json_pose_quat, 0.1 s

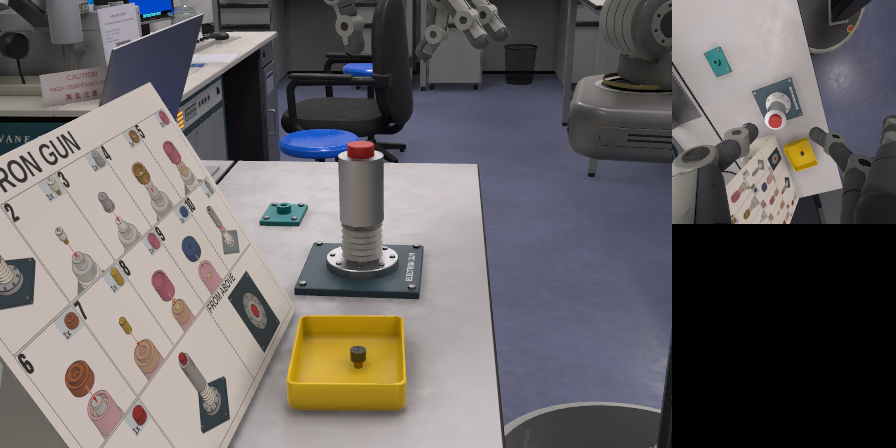R 362 456 289, 0 1 -100, -98 21 0, 69, tips 0 -47 176, 30 124 157, 0 45 178, -30 124 157. Camera 109 1430 427, 30 -89 -34, -95 -31 -2
{"arm": {"position": [0.362, 0.456, 0.289], "rotation": [0.003, -0.629, 0.777, 0.001], "gripper": 0.069, "thumb": [0.000, -0.047, 0.176], "index": [0.030, 0.124, 0.157], "middle": [0.000, 0.045, 0.178], "ring": [-0.030, 0.124, 0.157]}}

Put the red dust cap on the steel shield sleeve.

{"arm": {"position": [0.358, 0.450, 0.295], "rotation": [-0.001, -0.629, 0.778, 0.000], "gripper": 0.070, "thumb": [0.000, -0.048, 0.176], "middle": [0.000, 0.046, 0.178], "ring": [-0.030, 0.123, 0.158]}}
